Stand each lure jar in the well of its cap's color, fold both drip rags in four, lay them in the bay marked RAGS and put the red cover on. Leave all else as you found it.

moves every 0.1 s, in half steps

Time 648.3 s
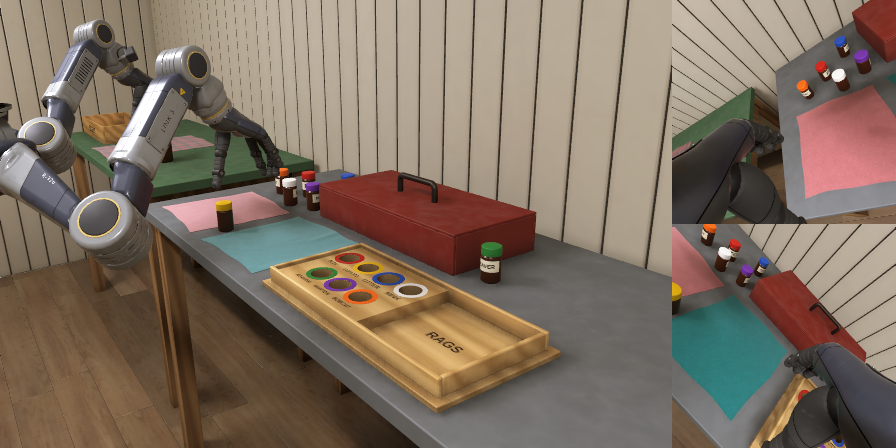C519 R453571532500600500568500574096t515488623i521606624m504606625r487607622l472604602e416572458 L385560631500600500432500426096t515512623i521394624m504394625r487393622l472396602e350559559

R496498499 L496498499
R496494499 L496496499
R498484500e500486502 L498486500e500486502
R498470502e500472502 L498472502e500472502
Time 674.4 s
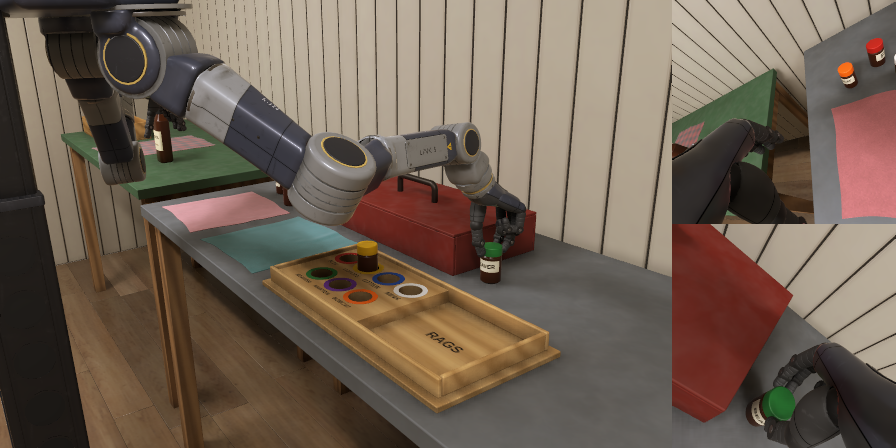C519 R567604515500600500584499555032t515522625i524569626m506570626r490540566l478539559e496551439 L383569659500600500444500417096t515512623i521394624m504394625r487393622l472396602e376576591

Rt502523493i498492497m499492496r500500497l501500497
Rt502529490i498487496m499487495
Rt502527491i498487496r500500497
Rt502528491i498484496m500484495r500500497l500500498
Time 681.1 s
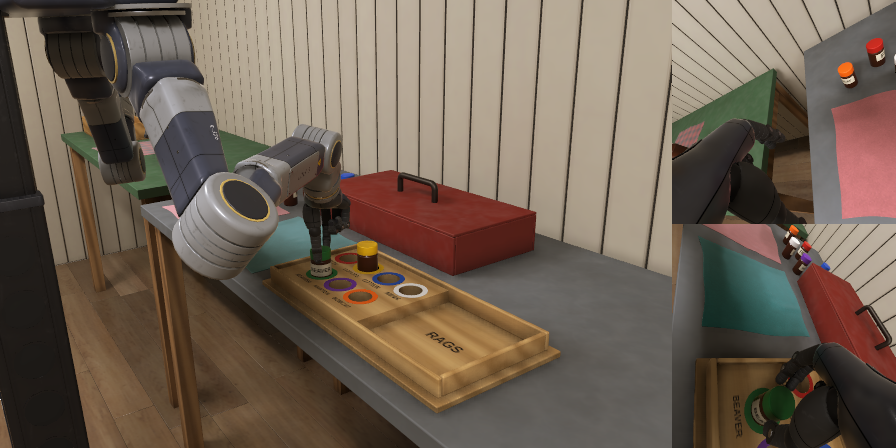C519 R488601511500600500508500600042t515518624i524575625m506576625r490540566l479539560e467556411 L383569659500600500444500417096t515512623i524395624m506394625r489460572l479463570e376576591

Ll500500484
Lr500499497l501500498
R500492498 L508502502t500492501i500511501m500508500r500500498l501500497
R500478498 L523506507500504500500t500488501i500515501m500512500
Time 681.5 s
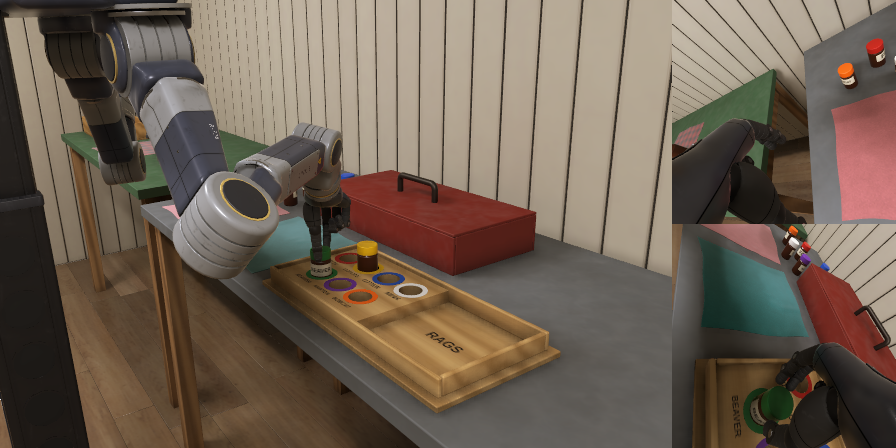C519 R489600511500600500508500600042t515518624i524575625m506576625r490540566l479539560e467556411 L384570660500600500444500417094t515508624i524401626m506398625r490460566l479461561e376576591

R507456493 L549514512500508500500t500488501i500513500m500512500
R522434482 L575524521500512500500t500488500i500511500m500512500
R529436475500508500500 L592530527500514500500t500487500i500512500m500512500
R529456475500520500500 L598530528500516500500t500487500i500512500m500512500
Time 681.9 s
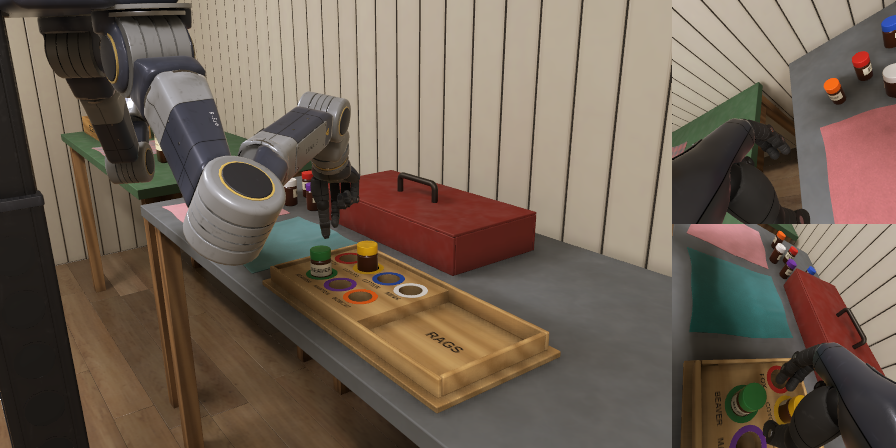C519 R494588507500600500513500599042t515518624i524575625m506576625r490540566l479539560e470551409 L402575665500600499436499423062t515492624i524417625m506414625r490460566l479461560e380576591

R532474474500530500500 L600530528500516500500t500489500i500505500m500511500
R539480467500534500500 L600530528502516500500t500496500i500503500m500505500
R549480461500536500500 L600530528502516498500t500497500m500504500
R556480456500536500500 L600530528502516498500i500503500
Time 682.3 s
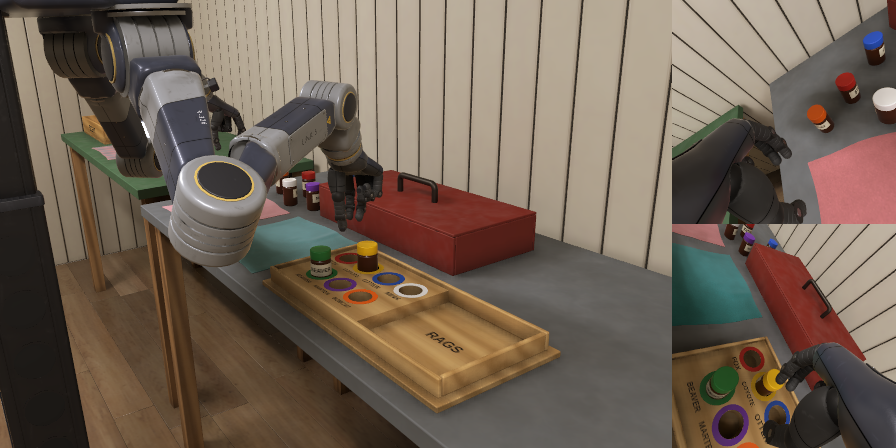C519 R503583500500600500538500592042t515518624i524575625m506576625r490540566l479539560e466550406 L424583671500600499427499432048t515485624i524422625m506422625r490460566l479461560e386574594

R558480455500534500500e490488488 L600530528502516498500t501489499i499507499m500506499r500500498l500499498
R558480455500534500500e494486489 L600530530502516498500t500498500i500502500m500502500r501500500l500499500
R556480454500536500500e498488491 L598530530500516498500t500501500i500498500m500499500r500500501l500500501
R556480456500536500500 L596528528500516500500
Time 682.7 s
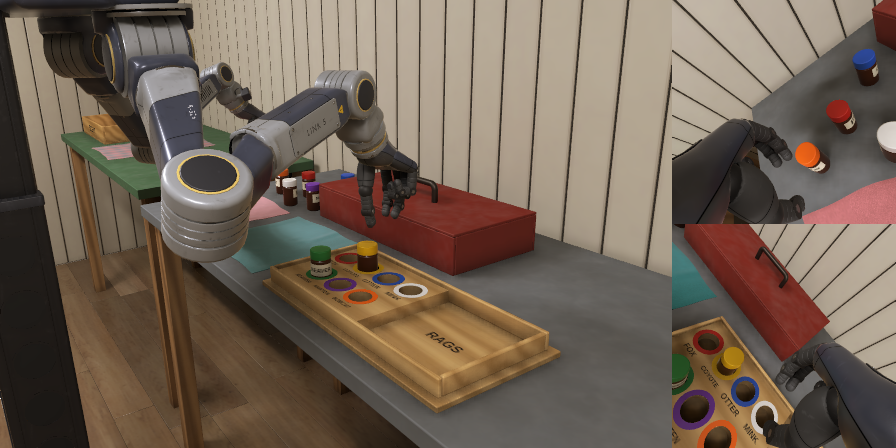C519 R517579490500600501562500579042t515518624i524575625m506576625r490540566l479539560e464548403 L447590678499600499419499441043t515482624i524424625m506424625r490460566l479461560e394568600

R558480457498534500500 L575528521502512500500i500498500
R558480455498534498500 L544528513502506498500
R556478454500534498500 L517522506
R554478454500534500500
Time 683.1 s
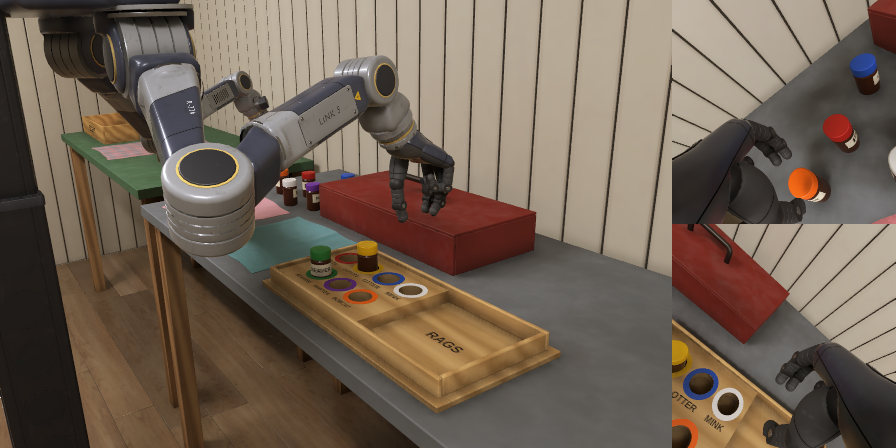C519 R530574480500600501580500560042t515518624i524575625m506576625r490540566l479539560e465546403 L456595681499600499417499445046t515484624i524423625m506422625r490460566l479461560e399563603

R554480456500534500500e518480500 L498500500
R555480460500534500500
R546482466498528498500
R529488475498518498500
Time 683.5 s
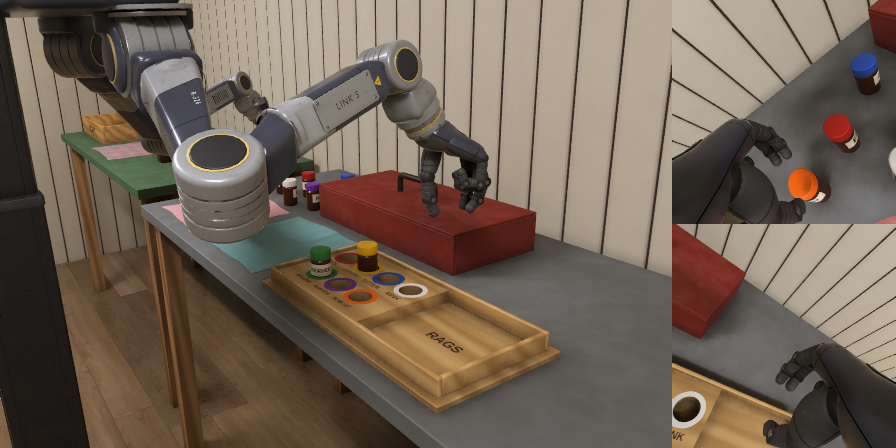C519 R541571472500600500592500540042t515518624i524575625m506576625r490540566l479539560e469542403 L456596681499600500417499445046t515484624i524423625m506422625r490460566l479461560e399563603

R515492485500510500500
R505496495500504500500
hold
hold
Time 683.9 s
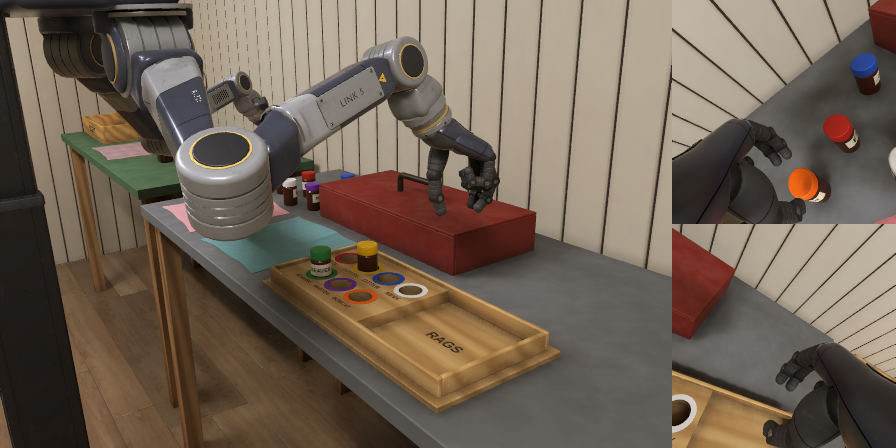C519 R543570471500600500593500537042t515518624i524575625m506576625r490540566l479539560e470542403 L456595681500600500417499445046t515484624i524423625m506422625r490460566l479461560e399563603

hold
hold
hold
L498498502
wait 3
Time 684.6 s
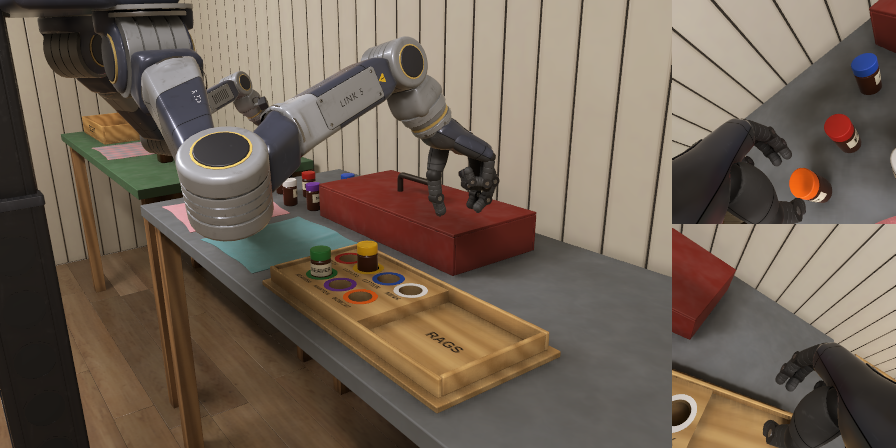C519 R542570471500600500593500537042t515518624i524575625m506576625r490540566l479539560e470542403 L456595681500600500417499445046t515484624i524423625m506422625r490460566l479461560e399563603

L498518498
L499536496
L499540496
L498532498
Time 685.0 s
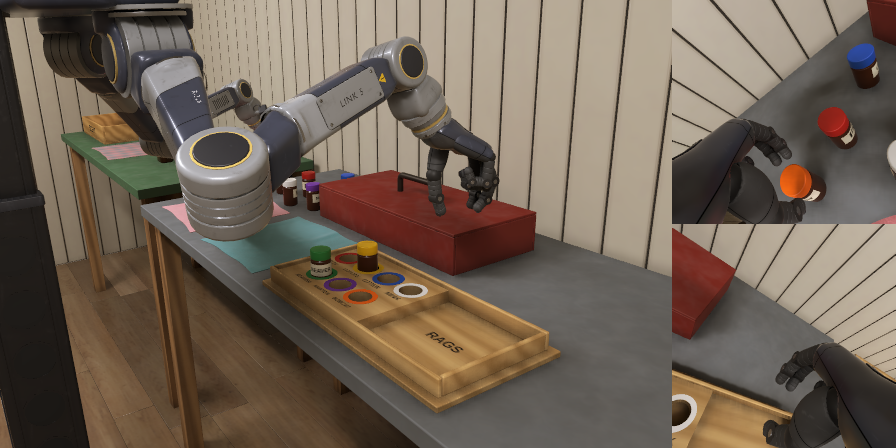C519 R542570471500600500593500537042t515518624i524575625m506576625r490540566l479539560e470542403 L456601681500600499417499445046t515484624i524423625m506422625r490460566l479461560e398564602

L498520498
hold
hold
Lt500495500i500504500m500504500
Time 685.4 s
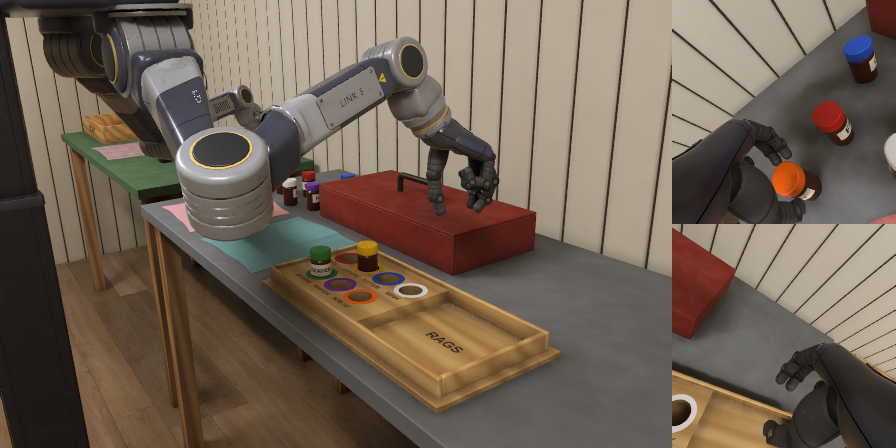C519 R542570471500600500593500537042t515518624i524575625m506576625r490540566l479539560e469542403 L456604681500600500417499445046t515484624i524423625m506423625r490460566l479461560e398565601

Lt500488500i500512500m500512500
Lt500488500i500512500
L498500500t500497500i500501500m500501500l500500499
Lt501486496i499504498m500504497r500500498l500500498
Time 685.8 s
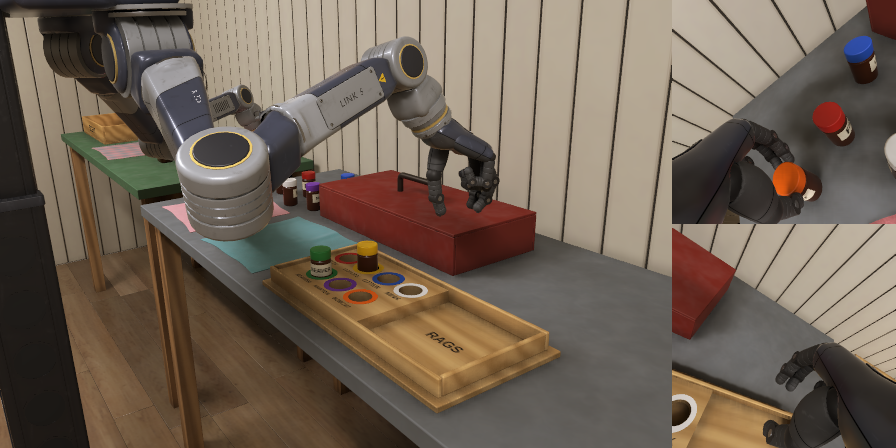C519 R542570471500600500593500537042t515518624i524575625m506576625r490540566l479539560e470542403 L456604681500600500417499445033t515477625i524430626m506429626r490460566l478461560e398565601

Lt502474491i498509496m500510495r500500497l501500497
Lt503470489i498514496m500514494
L498498500t502473490r500500497l501499497
Lt502473491i499516496m500516495r500500497
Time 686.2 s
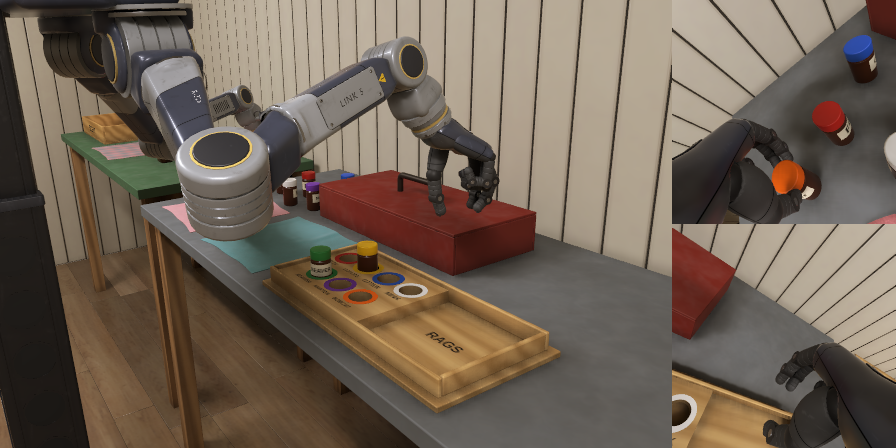C519 R542570471500600500593500537042t515518624i524575625m506576625r490540566l479539560e470542403 L456604681499600500417499445030t516474624i523430625m506429625r490460563l479460556e398565601

Ll501500498
Lr500500497l500500498
L498496500
L498480498t502472490i497514496r500499497l500500498
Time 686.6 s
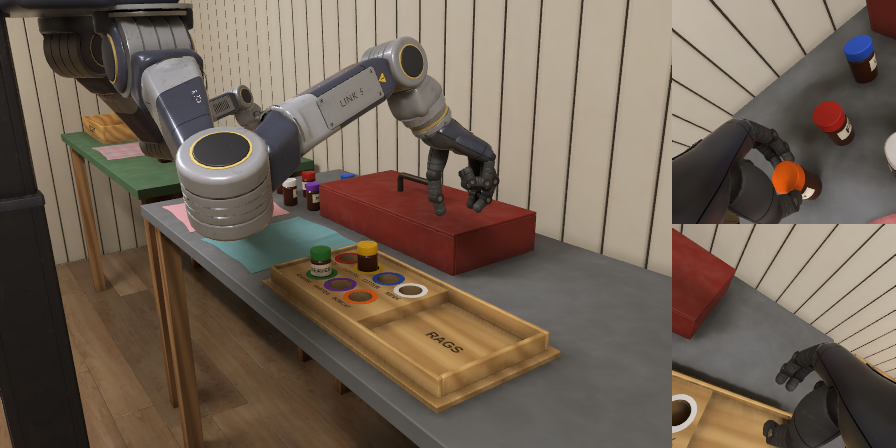C519 R542570471500600500593500537042t515518624i524575625m506576625r490540566l479539560e470542403 L456604681499600499417499445030t515474624i525431625m506430625r490460560l479460554e398565601

L500460492
L506436471500504500500r500499498l500499498
L513422447500506500500
L517428426500508500500
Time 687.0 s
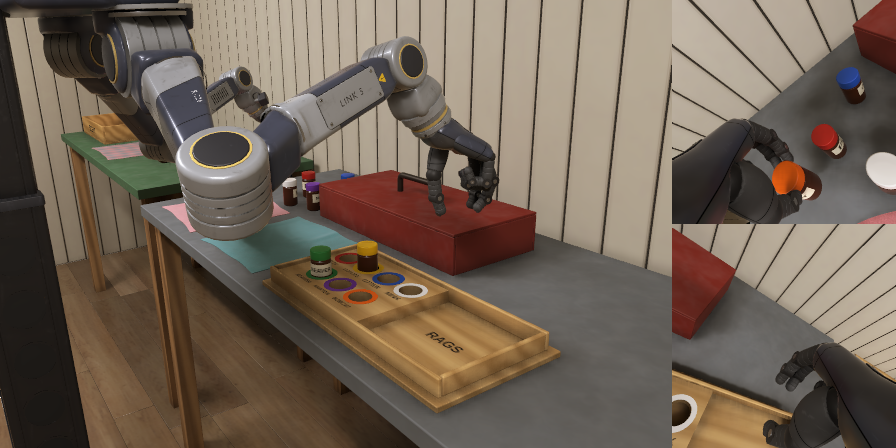C519 R542570471500600500593500537042t515518624i524575625m506576625r490540566l479539560e469542403 L458590673500600500415500447030t515474624i524431625m506430625r490459557l478459552e399566600

L521442408500510500500r500499499l500499499
L525460399498510500500
L526474393498512500500
L526486391498514500500t503472490r499499499
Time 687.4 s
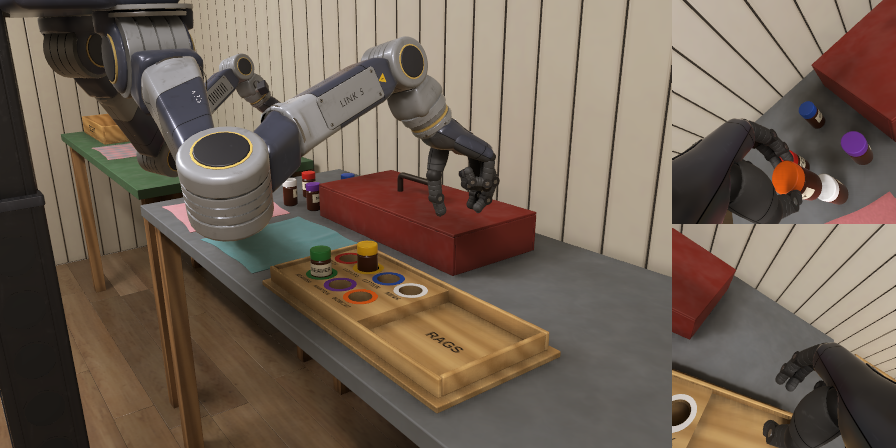C519 R543570471500600500593500537042t515518624i524575625m506576625r490540566l479539560e470542403 L464582650500600501411500455030t515474624i524431625m506430625r490458557l478458551e399572592

L527494389498514500500e493526462
L525498389498512500500
L524498391498512500500
L526498391500512502500
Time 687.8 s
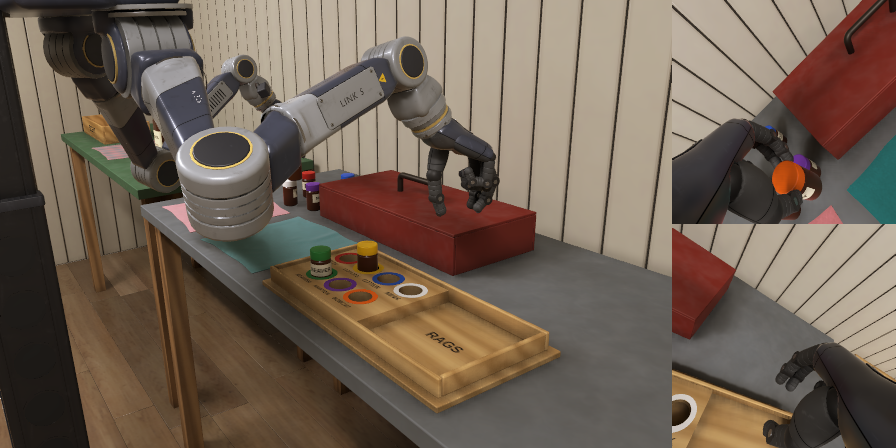C519 R542570471500600500593500537042t515518624i524575625m506576625r490540566l479539560e470542403 L470581626500600500407500463030t516474624i524431625m506430625r490458556l478458551e398578583

L526496391500512502500
L526496391498512500500
L526498393498512500500
R496498499 L524498393498512500500
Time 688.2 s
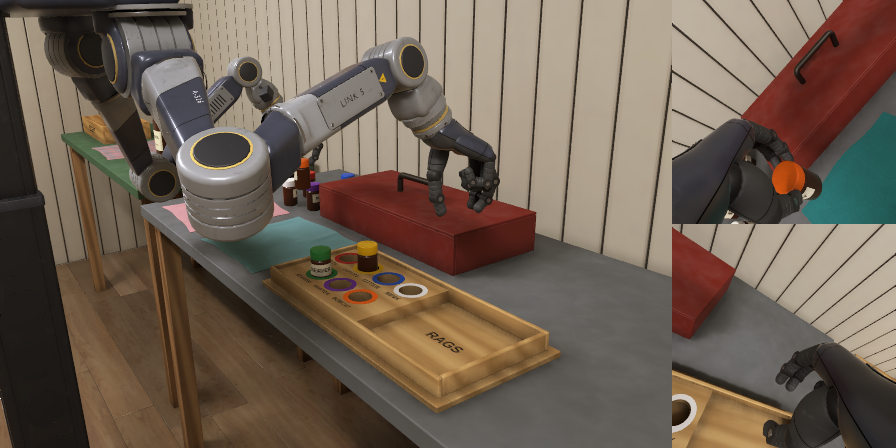C519 R543570471500600500593500537042t515518624i524575625m506576625r490540566l479539560e470542403 L476581602500600500404500472030t516474624i524431625m506430625r490458556l478458551e398581575

L524496393500512500500
L524496393500512500500
L526496393498512500500
L526496393498512500500
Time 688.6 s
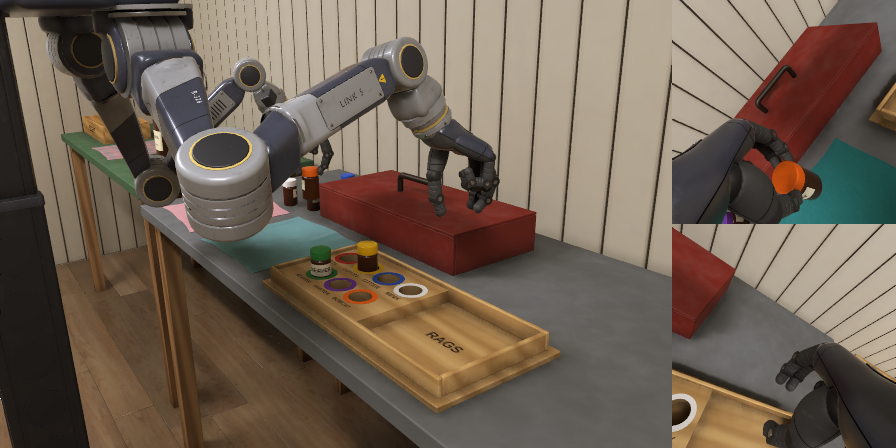C519 R542570471500600500593500537042t515518624i524575625m506576625r490540566l479539560e469542403 L482580578500600500402500481030t516474624i524431625m506430625r490458556l478458551e400582571

L524496393500512500500
L524496393500512498500
L524498393498512498500
L524498393498512500500
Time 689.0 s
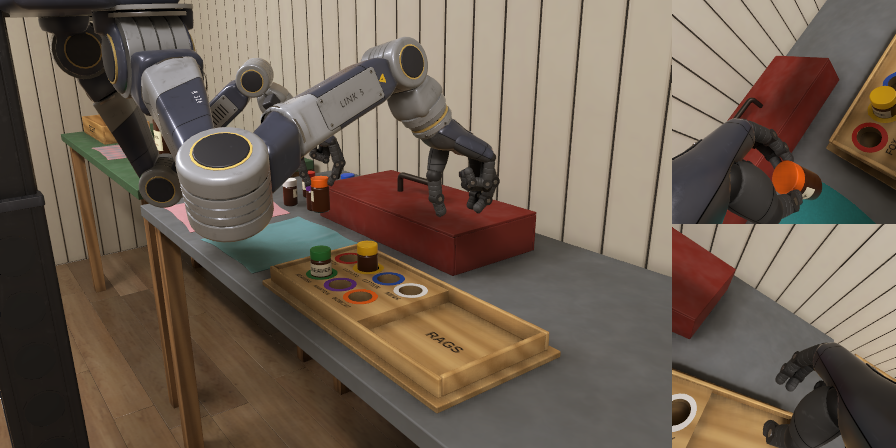C519 R542570471500600500593500537042t515518624i524575625m506576625r490540566l479539560e469542403 L488580553500600500401500490030t516474624i524431625m506430625r490458556l478458551e405581567

L526496393500512500500
L525496395500512500500
L524496393498512500500
L524496393498512498500e547476481
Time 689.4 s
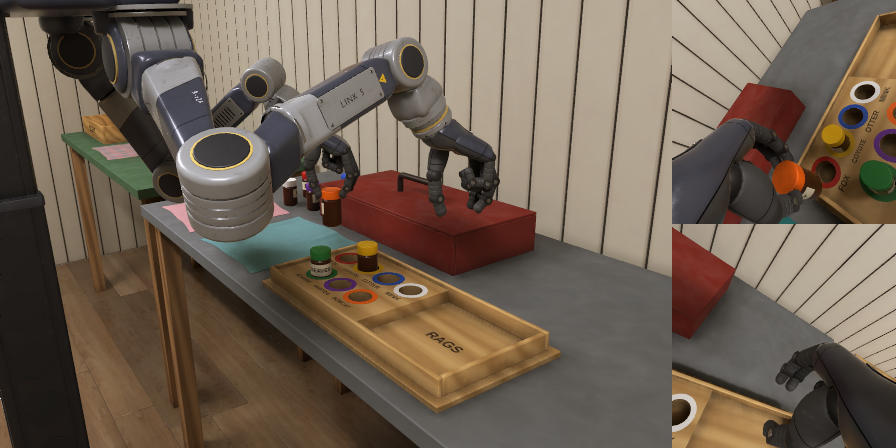C519 R543570471500600500593500537042t515518624i524575625m506576625r490540566l479539560e469542403 L494580529500600500400500499030t516474624i524431625m506430625r490458556l478458551e415577563

L523496395500512498500
L523498395500512500500
L524502393498512500500
L523512395498512498500
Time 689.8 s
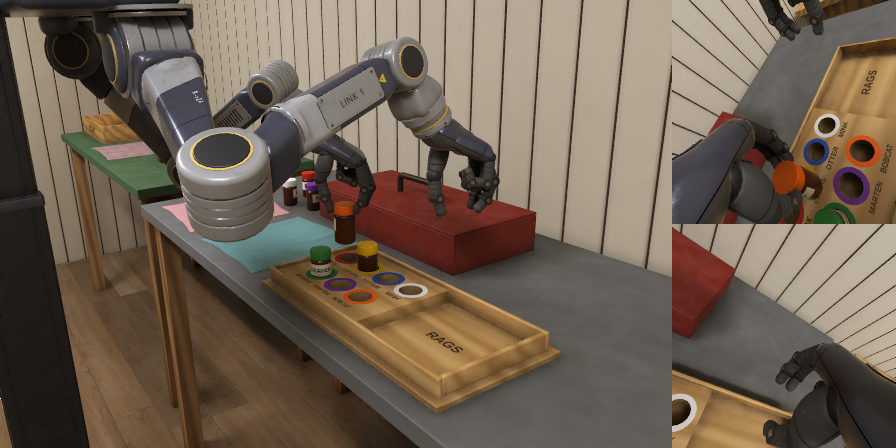C519 R543570471500600500593500537042t515518624i524575625m506576625r490540566l479539560e470542403 L500581505499600500400499508030t516474624i524431625m506430625r490458556l478458551e425571556

L523522397498512498500
L521536406498512498500
L517548424498510498500
L509550455
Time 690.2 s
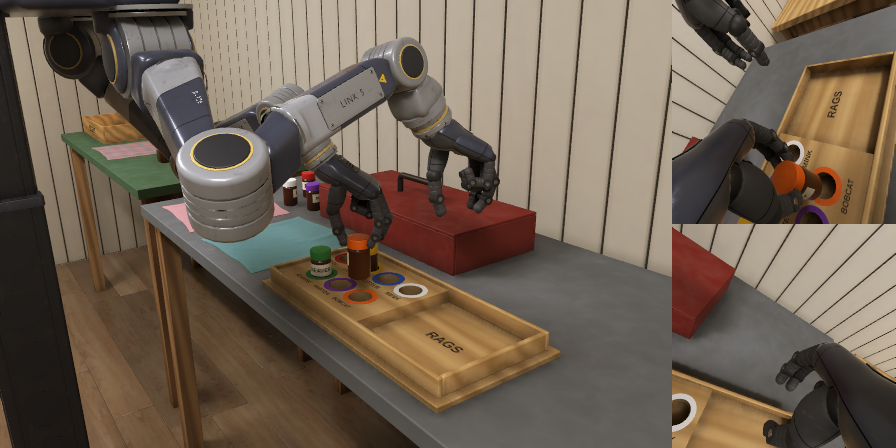C519 R543570471500600500593500537042t515518624i524575625m506576625r490540566l479539560e470542403 L505590486500600500401500516030t516475624i524431625m506430625r490458556l478458551e430566546

L501540484
L498522500
L497506504
hold
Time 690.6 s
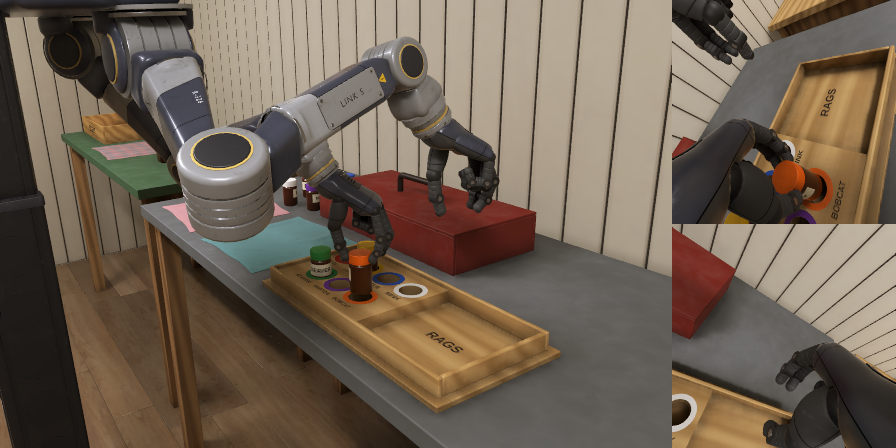C519 R542570471500600500593500537042t515518624i524575625m506576625r490540566l479539560e470542403 L505594485500600500401500516030t516475624i524431625m506430625r490458556l478458551e429568545

hold
hold
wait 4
L496500501
L496502501
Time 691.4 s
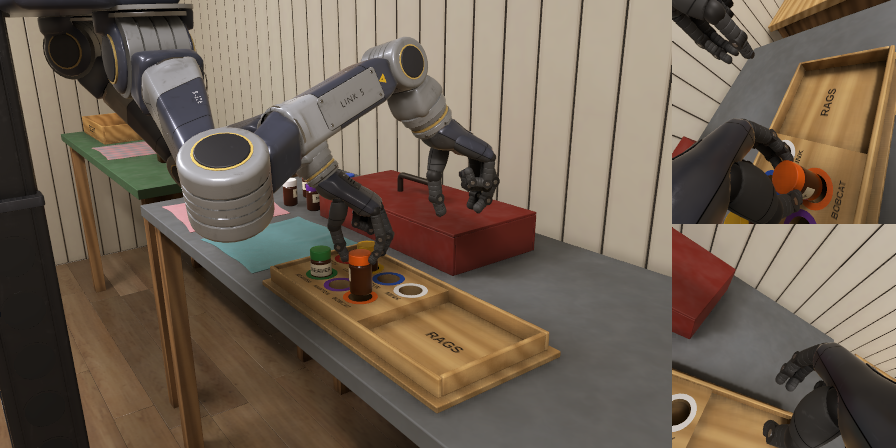C519 R542570471500600500593500537042t515518624i524575625m506576625r490540566l479539560e470542403 L505594485501600500401501516030t516475624i524431625m506430625r490458556l478458551e429568546

L496504501
L496508501
L496510501
L498510502
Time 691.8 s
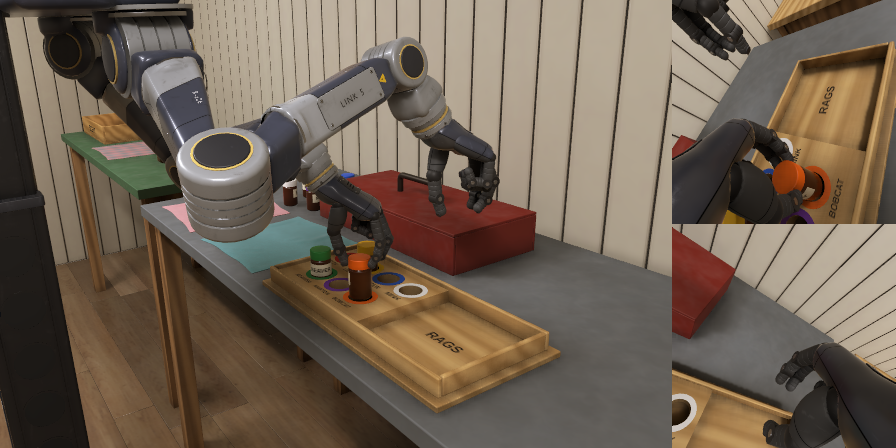C519 R542570471500600500593500537042t515518624i524575625m506576625r490540566l479539560e470542403 L505597485501600500401501516030t516475624i524431625m506430625r490458556l478458551e428568546

L498508502
L498508500
L498508500
L496508499
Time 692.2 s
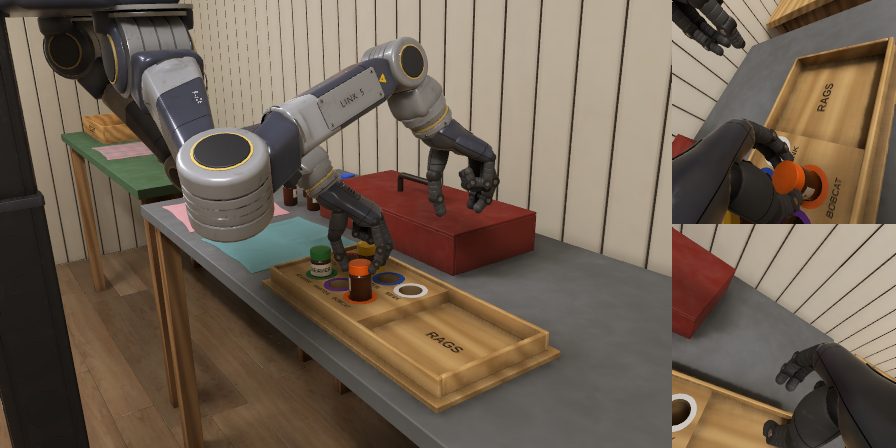C519 R542570471500600500593500537042t515518624i524575625m506576625r490540566l479539560e470542403 L505599485501600500401501516030t516475624i524431625m506430625r490458556l478458551e427569546

L496508501
L498508502
L498508502t501471490i499514497m499515494r500499500
L498508500
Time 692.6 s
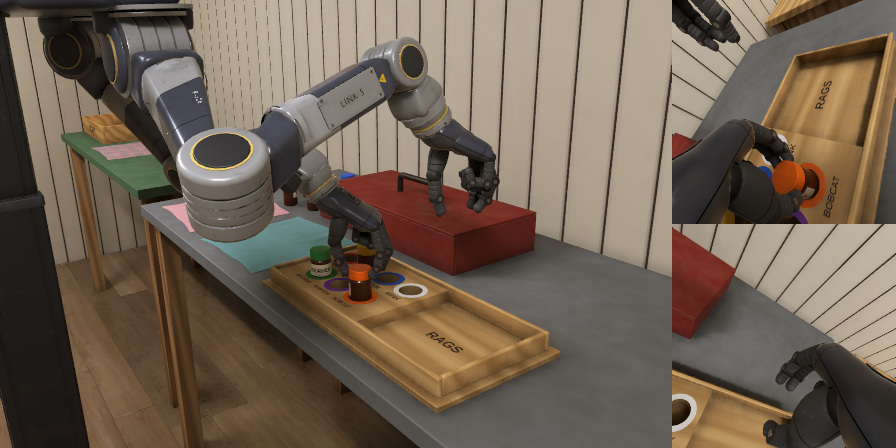C519 R542570471500600500593500537042t515518624i524575625m506576625r490540566l479539560e470542403 L505601485501600500401501516030t515474624i524431625m506430625r490457556l478458551e427570546

L498506500
hold
Lt501485496i499507498m500508497
Lt501500500i499500500m500501500
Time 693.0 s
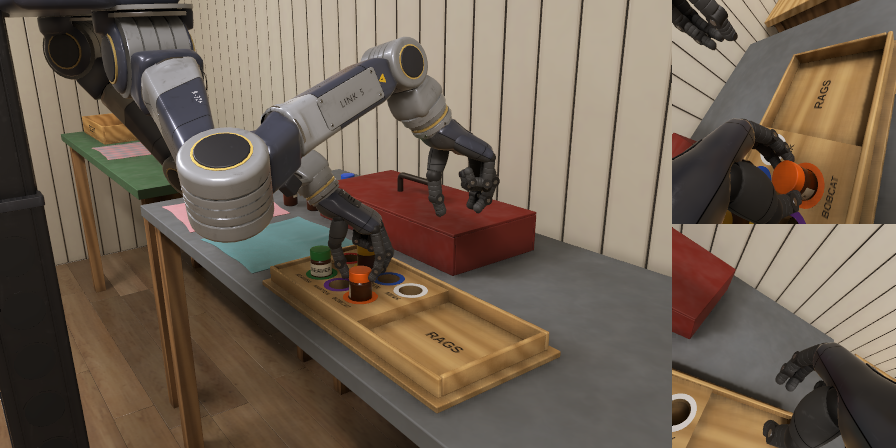C519 R542570471500600500593500537042t515518624i524575625m506576625r490540566l479539560e470542403 L505602485501600500401501516030t515475624i525431625m506429625r490457556l478458551e426570546

Lt500501500i500498500m500499500
Lt500502500i500497500m500497500
L496500501t500503500i500496500m500496500
Lt500506500i500495500m500495500r500501502l500501501
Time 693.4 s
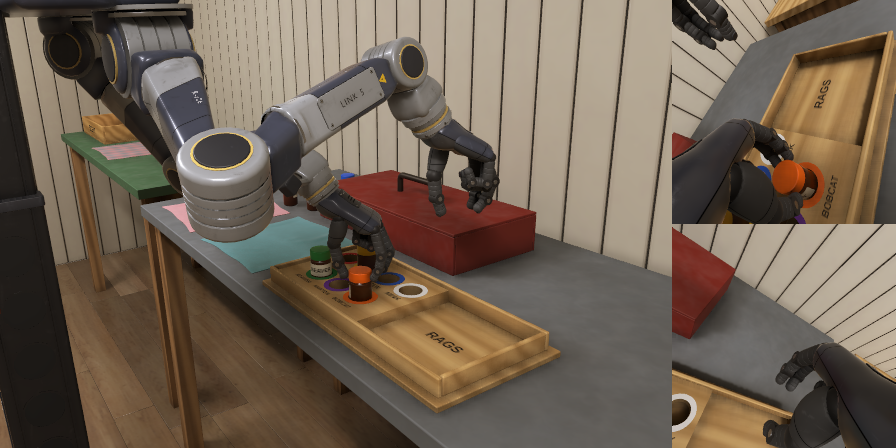C519 R542570471500600500593500537042t515518624i524575625m506576625r490540566l479539560e470542403 L505602485501600500401501516037t515478624i524427625m506426625r490457556l478458551e426570546

Lt500505500i500497500m500497500r500500504l500500503
Lt500503500m501500500r500501504l500501503
Li499500500l501503504
Lr500503504l501502505
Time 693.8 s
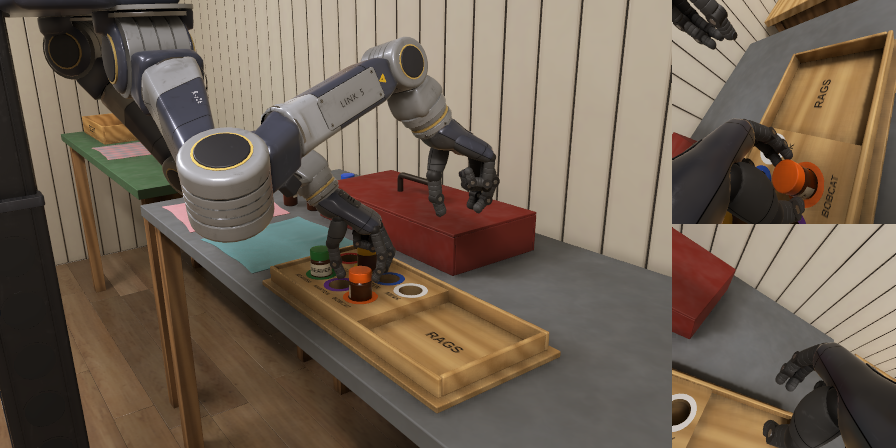C519 R542570471500600500593500537042t515518624i524575625m506576625r490540566l479539560e470542403 L505602485501600500401501516043t515482624i524424625m506425625r490458560l478461555e426570546

Lr500502504l500500503
Lr500501505l500499503
Lr500500502l501500502
L498490502t500501500i500498500m500498500r500500502l501500501
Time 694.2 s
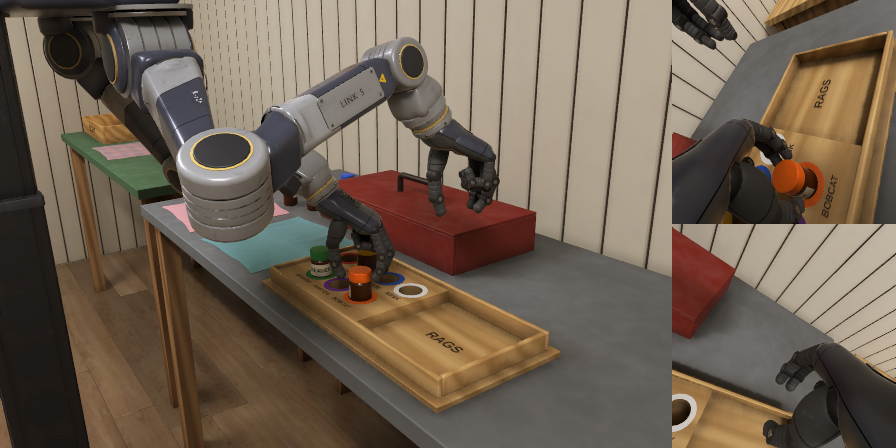C519 R542570471500600500593500537042t515518624i524575625m506576625r490540566l479539560e470542403 L505602485501600500401501516043t515482624i524424625m507425625r490460565l479461559e426570546

L498474502l501500501
L496448507
L494420517
L492420541500496500500
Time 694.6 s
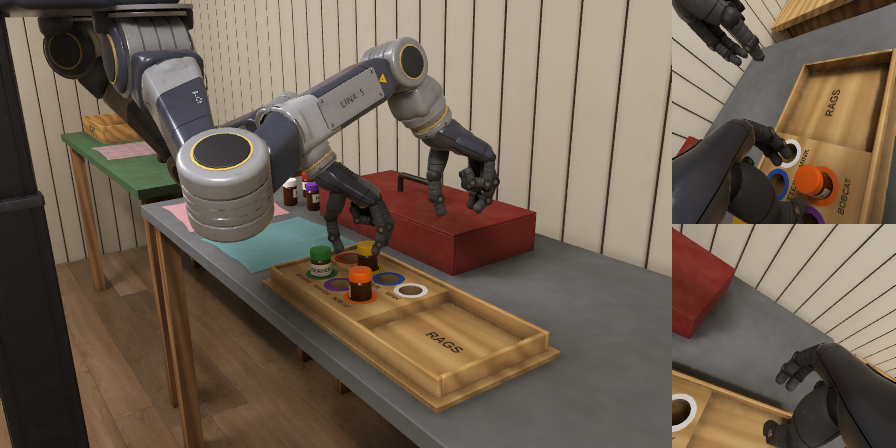C519 R542570471500600500593500537042t515518624i524575625m506576625r490540566l479539560e470542403 L505589488501600500401501516046t515483624i524423625m507423625r490460566l479461560e429568546

L485446574502490500500
L482472596502484502500e485514544
L481488606500484502500
L480496608500484500500
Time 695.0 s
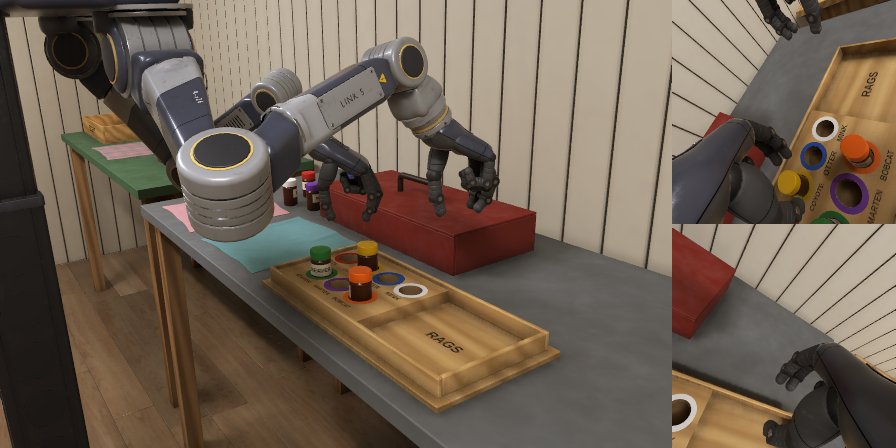C519 R542570471500600500593500537042t515518624i524575625m506576625r490540566l479539560e470542403 L501583510501600500400501504046t515483624i524423625m507423625r490460566l479461560e425571555

L480500608500484500500
L480500608502486502500
L479500606502486502500
L479498606500484500500
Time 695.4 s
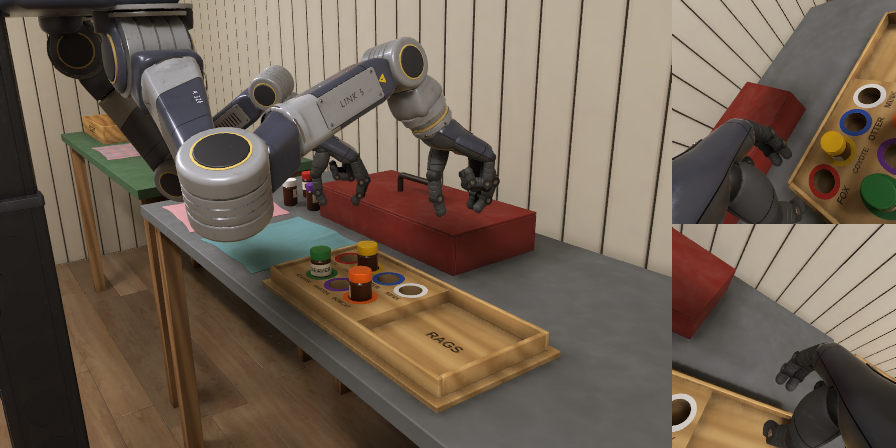C519 R542570471500600500593500537042t515518624i524575625m506576625r490540566l479539560e469542403 L497583533500600500400500493046t515483624i524423625m507423625r490460566l479461560e416576562

L480498608500484500500
L480498608502486500500
L481498606502486500500
L481498606500486500500
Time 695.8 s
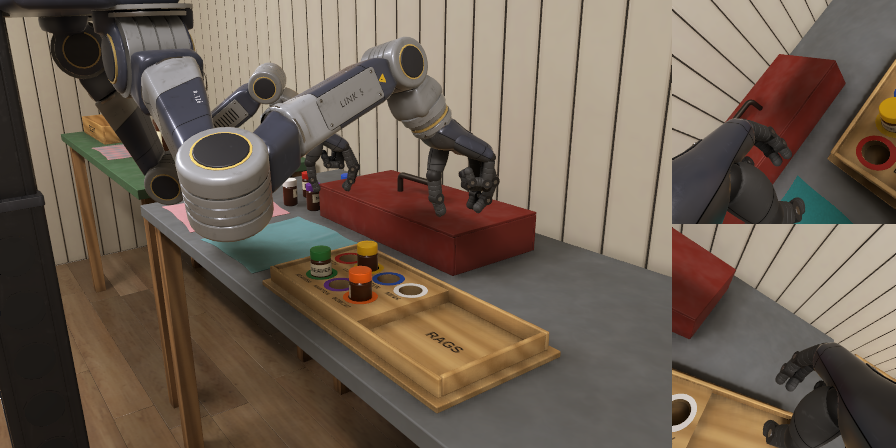C519 R542570471500600500593500537042t515518624i524575625m506576625r490540566l479539560e469542403 L493583557500600500402500482046t515483624i524423625m507423625r490460566l479461560e408579567

L481500606500484500500
L480498608502484500500
L480498608502484500500
L481498606500484500500
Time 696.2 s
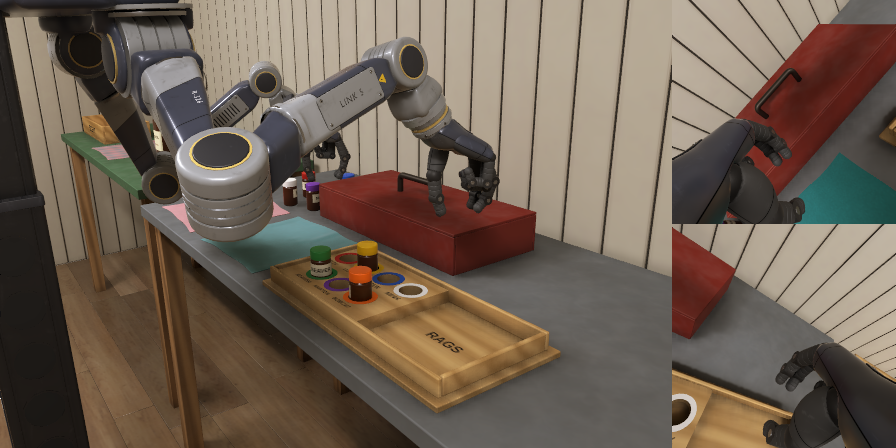C519 R542570471500600500593500537042t515518624i524575625m506576625r490540566l479539560e469542403 L489583581500600500405500470046t515483624i524423625m507423625r490460566l479461560e404580571

L481498606500484500500
L480498608500484500500e494492529
L480498608500486500500
L478500608502486500500
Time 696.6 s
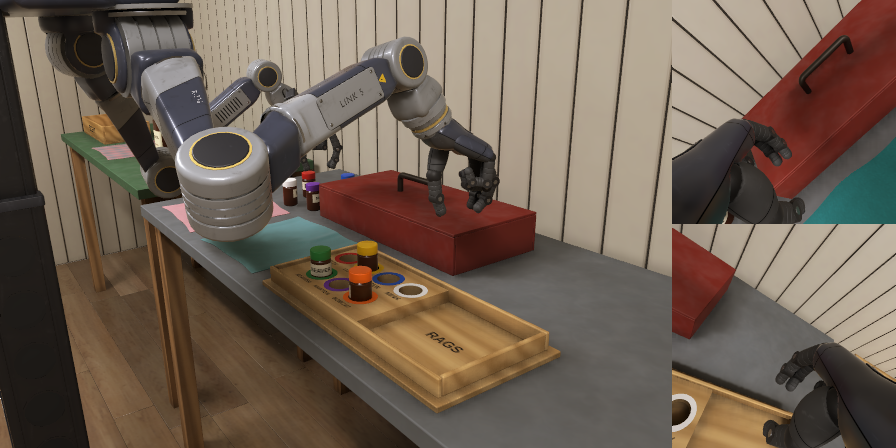C519 R542570471500600500593500537042t515518624i524575625m506576625r490540566l479539560e469542403 L485583605500600500409499459046t515483624i524423625m507423625r490460566l479461560e403579577

L479500606502486500500
L481500606500484500500
L481502606500484500500
L481518596502486500500
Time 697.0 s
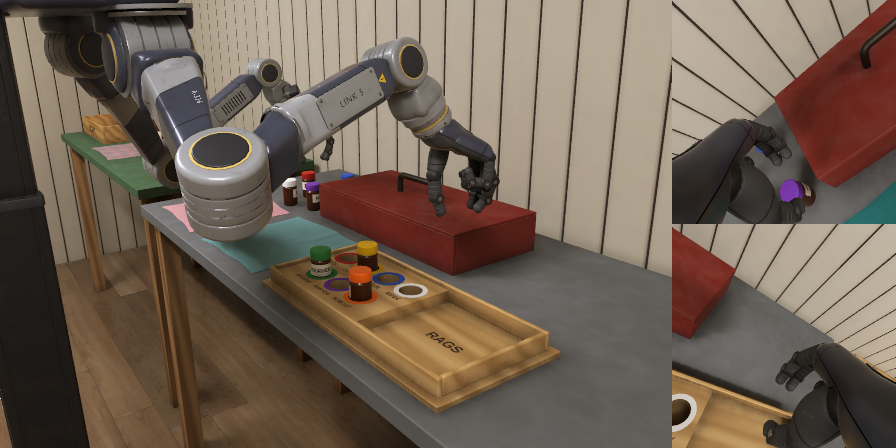C519 R542570471500600500593500537042t515518624i524575625m506576625r490540566l479539560e469542403 L482584629499600500414499449046t515483624i524423625m507423625r490460566l479461560e404575583

L484546580502488498500
L489558553
L493552523500498500500
L497532505
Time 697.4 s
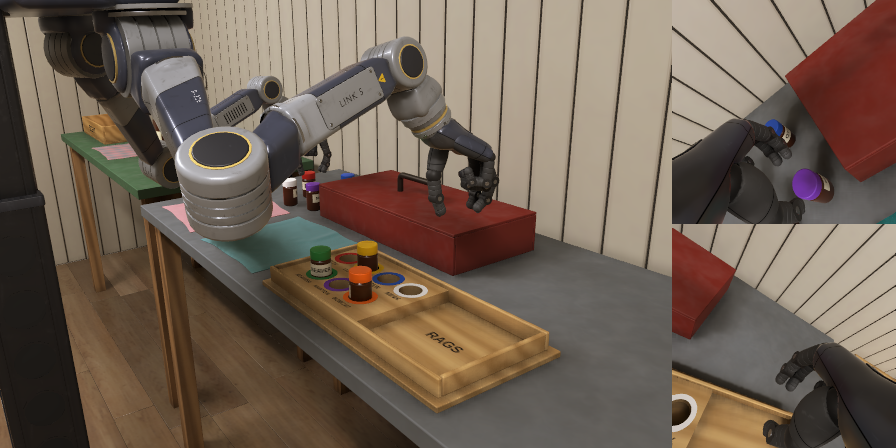C519 R542570471500600500593500537042t515518624i524575625m506576625r490540566l479539560e469542403 L480595639499600499416499445046t515483624i524423625m507423625r490460566l479461560e402576584

L498514500
hold
hold
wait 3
L498498498
